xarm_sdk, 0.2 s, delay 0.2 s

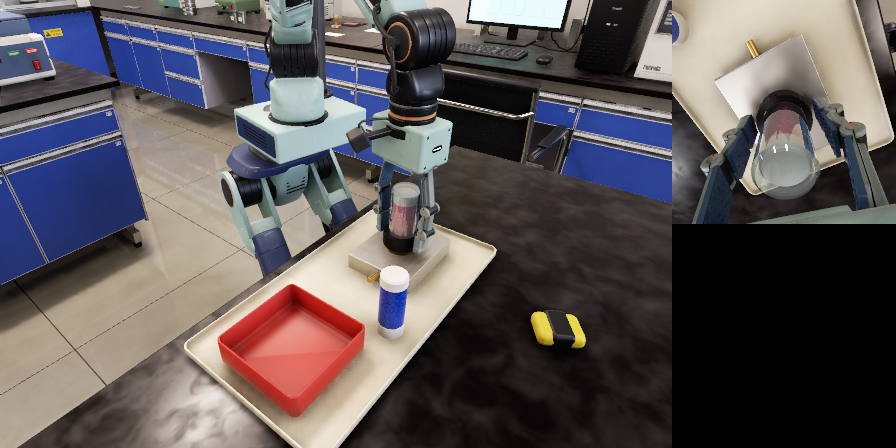R 526 -129 67, 0 1 -100, -100 -3 0, 68. Camera 905 -546 445, -67 50 -55, 61 79 -1
arm.set_servo_cartesian([526.0, -129.0, 67.4, 179.8, 0.6, -88.2])
arm.set_gripper_position(416)

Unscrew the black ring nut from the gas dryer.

arm.set_servo_cartesian([526.1, -128.2, 67.1, 179.3, 0.3, -136.7])
